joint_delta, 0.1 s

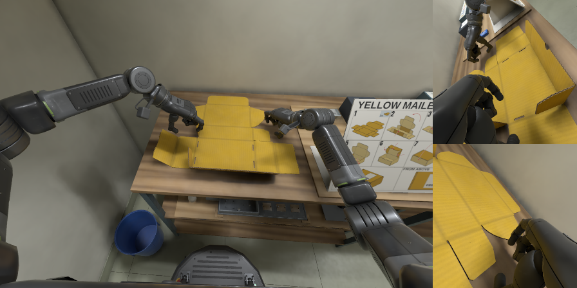R joints 35 26 -21 79 47 -57 -16, 606 -213 841, 17 11 -98, 87 46 20, 31, tips 16 15 107, 16 78 108, 6 44 74, -10 40 66, -22 39 60. L joints 85 41 -92 86 111 -55 -47, 502 117 932, 0 0 -100, -13 99 0, 39, tips 15 -9 115, 15 -84 116, 6 -44 74, -10 -40 66, -22 -39 60. Torso joints 316. Base. Head 2 50. Camera 81 2 1400, 62 2 -79, 3 -100 0

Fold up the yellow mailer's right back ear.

R499499499499499501500501t500500500i500500500m500500500r500500500l500500500 Lt500500500m500500500r500500500l501500500 B500500500
